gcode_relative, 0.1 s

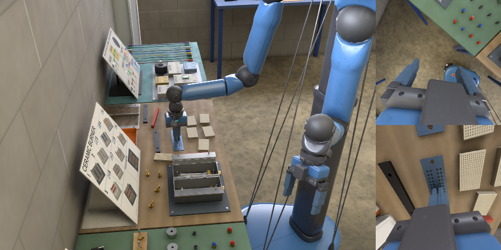R 461 -299 838, 0 0 -100, -96 27 0, 3. L 349 416 1051, 23 18 -96, 18 -97 -14, 94. Base. Camera 932 1017 1841, -31 -77 -56, -92 39 -2

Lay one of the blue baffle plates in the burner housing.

T1 G91 G1 X0.0 Y0.0 Z6.0 A0.0 B0.0 C0.5 S0.0
